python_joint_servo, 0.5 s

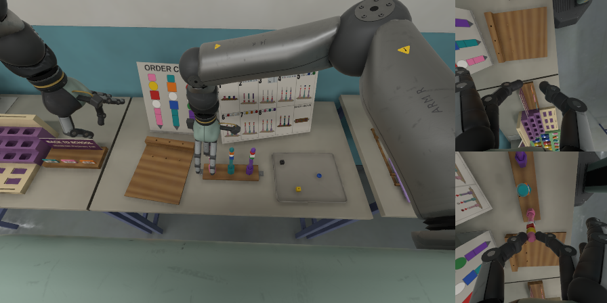R joints 97 -3 -111 85 -70 10 3, 479 76 195, -2 0 -100, -100 8 2, 11, tips 0 -15 145, 23 91 137, 0 14 147, -23 90 138. L joints 132 65 -127 117 -84 15 120, 446 377 334, 0 -1 -100, -95 30 0, 27, tips 0 23 144, 23 -100 131, 0 -22 146, -23 -102 129. Torso joints 849. Base. Head 2 59. Camera 123 5 760, 52 2 -86, 4 -100 0
right.servo_j([1.700, -0.054, -1.930, 1.487, -1.214, 0.171, 0.056])
right.gripper.move(0.011)
right.move_thumb(0.000, -0.015, 0.145)
right.move_index(0.023, 0.091, 0.137)
right.move_middle(0.000, 0.014, 0.147)
right.move_ring(-0.023, 0.090, 0.138)
left.servo_j([2.299, 1.141, -2.213, 2.040, -1.466, 0.268, 2.088])
left.gripper.move(0.027)
left.move_thumb(0.000, 0.023, 0.144)
left.move_index(0.023, -0.100, 0.131)
left.move_middle(0.000, -0.022, 0.146)
left.move_ring(-0.023, -0.102, 0.129)
torso.move(0.849)
base.move(0.000, 0.000, 0.000)
head.move(0.035, 1.023)

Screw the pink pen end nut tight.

right.servo_j([1.690, -0.054, -1.917, 1.479, -1.230, 0.162, 1.118])
right.gripper.move(0.000)
right.move_thumb(0.000, -0.012, 0.144)
right.move_index(0.023, 0.091, 0.138)
right.move_middle(0.000, 0.008, 0.145)
right.move_ring(-0.023, 0.091, 0.137)
left.servo_j([2.298, 1.140, -2.214, 2.039, -1.466, 0.268, 2.088])
left.move_index(0.023, -0.103, 0.129)
